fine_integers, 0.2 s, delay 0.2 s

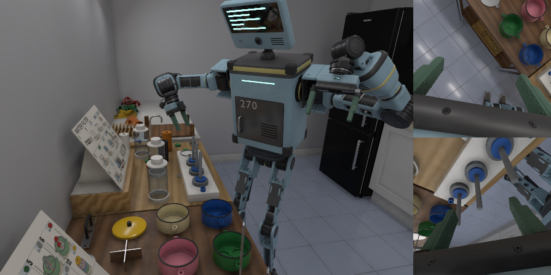R 340 -272 270, -9 42 -90, -98 -21 0, 78. L 395 392 455, 44 -1 -90, 0 -100 1, 110. Base. Camera 1253 583 654, -75 -58 -33, -62 79 1
33953,-27232,27014,-21923,17698,4944,7848,39542,39162,45535,30501,-25,7086,11000,0,0,0

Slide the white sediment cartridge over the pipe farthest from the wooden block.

34388,-37416,26255,-22034,18641,3843,7848,39547,39179,45571,30504,-22,7094,11000,-13,13,1
